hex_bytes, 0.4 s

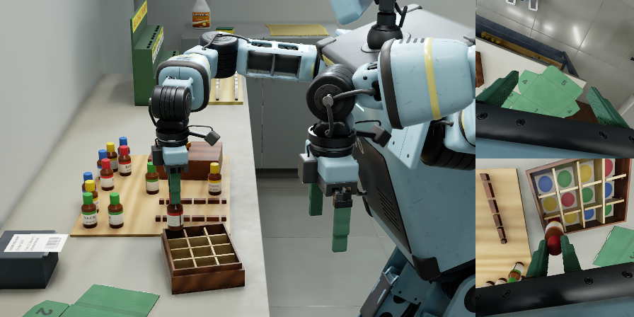R -135 618 1351, 0 100 -1, 21 -1 -98, 21. L 136 477 937, 0 100 0, 18 0 -98, 110. Base. Camera 761, 0 37 93, 100 0 0

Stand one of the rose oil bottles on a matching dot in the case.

7F57FB8F9800800800FE9800800800800800800000800800800
